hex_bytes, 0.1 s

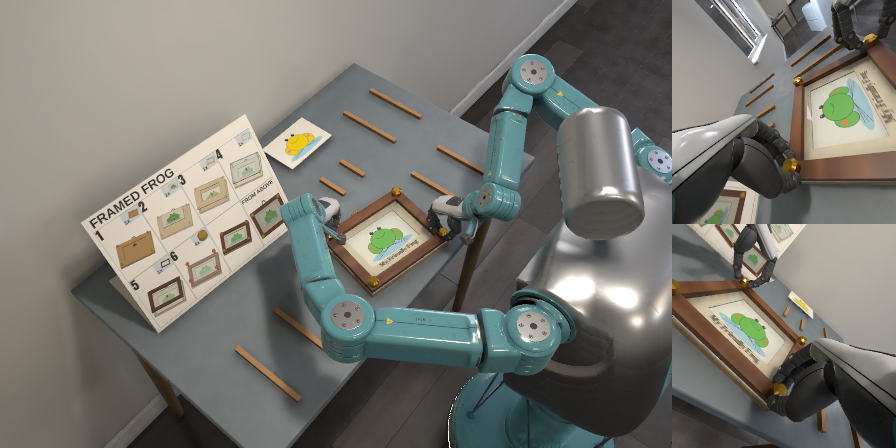R 239 1185 861, 0 100 0, -66 0 75, 17, tips 16 31 124, 24 61 125, 6 64 125. L -28 1185 858, 0 100 0, -32 0 -95, 18, tips 16 -29 124, 24 -62 126, 6 -62 125. Base. Camera 1234, -1 80 60, 100 1 0

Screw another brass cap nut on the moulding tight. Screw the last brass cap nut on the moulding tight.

800800800801808950F99800800800800800800803813808800800800803808956F7D7FE80C8018008008008017F0804800800800
